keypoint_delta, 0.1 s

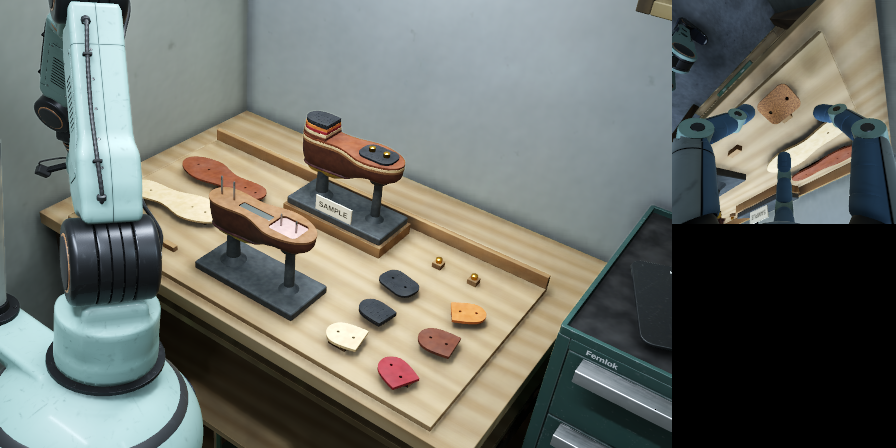R -391 882 1310, 17 95 25, 25 -29 92, 75, tips 0 -45 147, 39 23 147, -39 23 147. Base. Camera 962, 4 57 82, 100 -7 0

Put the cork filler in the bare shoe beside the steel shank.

R498507498524497491476503508t500500500i500500500m500499500
